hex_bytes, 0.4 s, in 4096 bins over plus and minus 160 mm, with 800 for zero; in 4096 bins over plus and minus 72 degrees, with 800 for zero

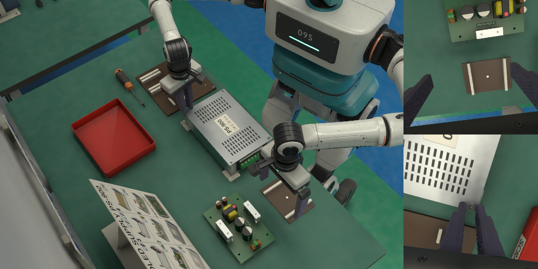R -143 1174 945, 0 100 0, -75 1 -67, 16. L 123 1099 576, 0 100 0, -57 0 82, 128. Base. Camera 1267, -6 81 58, 100 8 0

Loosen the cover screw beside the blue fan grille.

7FF80288B800800800DF0800800800800800800000800800800
